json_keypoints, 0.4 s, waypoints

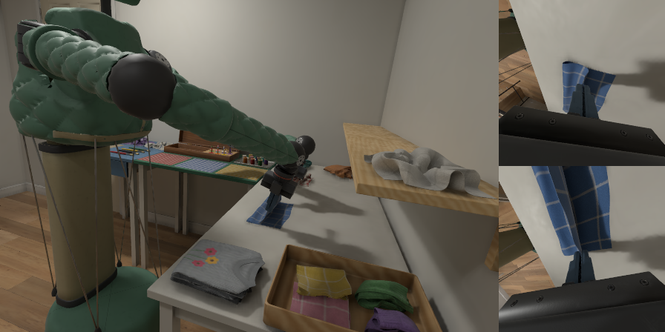R 751 -1 844, -26 6 -96, 96 -5 -26, 2. L 755 215 844, -28 -34 -90, 96 -9 -26, 2. Base. Camera 931 -850 1213, -29 92 -25, 94 32 8
{"right": {"points": [782.5, -8.1, 959.8, 740.7, -0.7, 847.1, 761.7, -1.8, 841.3]}, "left": {"points": [788.6, 256.1, 951.8, 765.5, 214.5, 841.1, 744.7, 216.5, 846.8]}, "base": [0.0, 0.0, 0.000]}

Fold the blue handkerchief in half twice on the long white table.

{"right": {"points": [825.4, -15.6, 921.5, 768.6, -2.3, 816.1, 787.2, -3.3, 808.0]}, "left": {"points": [828.9, 255.5, 913.1, 790.9, 212.8, 807.1, 772.6, 214.1, 815.0]}, "base": [0.1, 0.0, 0.000]}
